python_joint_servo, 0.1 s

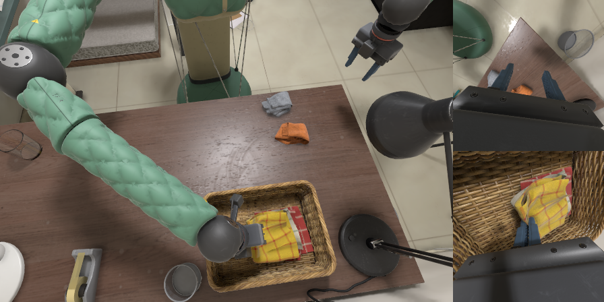R joints 90 25 -106 68 -65 57 -140, 973 -51 63, 4 42 -91, 9 90 42, 4. L joints 116 74 -120 129 92 -82 -15, 579 384 182, 0 0 -100, 93 37 0, 60. Torso joints 583. Base. Camera 989 -122 740, -39 8 -92, 22 97 -1
right.servo_j([1.563, 0.438, -1.850, 1.195, -1.138, 0.992, -2.445])
right.gripper.move(0.004)
left.servo_j([2.033, 1.291, -2.100, 2.249, 1.607, -1.423, -0.266])
left.gripper.move(0.060)
torso.move(0.583)
base.move(0.000, 0.000, 0.000)

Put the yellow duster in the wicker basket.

right.servo_j([1.565, 0.435, -1.855, 1.192, -1.141, 0.997, -2.440])
right.gripper.move(0.019)
